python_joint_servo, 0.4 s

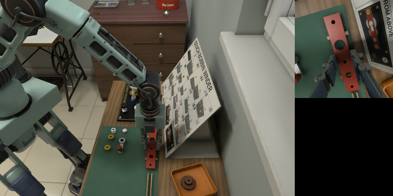R joints -10 42 10 97 -10 41 92, 527 157 832, 0 0 -100, 92 40 0, 31. Torso joints 335. Base. Camera 766 -279 1512, -37 65 -67, 89 46 -4
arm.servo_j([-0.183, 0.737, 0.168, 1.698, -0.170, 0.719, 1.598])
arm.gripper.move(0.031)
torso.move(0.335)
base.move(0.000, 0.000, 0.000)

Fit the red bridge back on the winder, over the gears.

arm.servo_j([-0.198, 0.676, 0.174, 1.714, -0.156, 0.763, 1.610])
arm.gripper.move(0.000)
